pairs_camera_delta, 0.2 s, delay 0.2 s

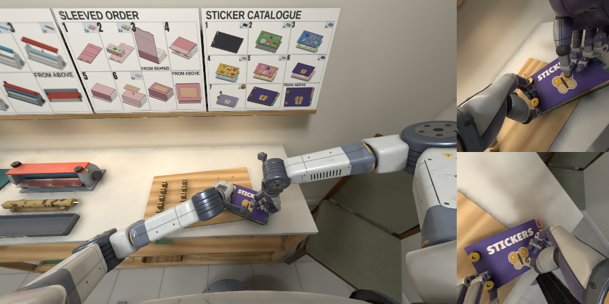R 107 209 597, -56 65 52, 81 29 51, 13, tips 15 33 124, 24 62 125, 6 61 126, -10 40 66, -21 39 59. L -5 198 614, 1 67 74, -31 71 -64, 26, tips 15 -27 124, 24 -67 125, 6 -67 125, -10 -40 66, -22 -39 59. Base. Head -3 45. Camera 622, 0 -70 -71

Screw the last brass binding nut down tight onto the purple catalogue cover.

R: position x=+0 y=+5 z=+4 rotation rx=-0.3 ry=-0.4 rz=+0.4 grip=+7 thumb thumb_x=+0 thumb_y=+0 thumb_z=+0 index index_x=+1 index_y=+3 index_z=+2 middle middle_x=+0 middle_y=+11 middle_z=+3 ring ring_x=+0 ring_y=+0 ring_z=+0 little little_x=+0 little_y=+0 little_z=+0 | L: position x=+0 y=+0 z=+2 rotation rx=+0.0 ry=-0.1 rz=+0.3 grip=-5 thumb thumb_x=+0 thumb_y=-5 thumb_z=+0 index index_x=+0 index_y=+4 index_z=+0 middle middle_x=+0 middle_y=+4 middle_z=+0 ring ring_x=+0 ring_y=+0 ring_z=+0 little little_x=+0 little_y=+0 little_z=+0 | base forward=+0 left=+0 turn_left=+0.0
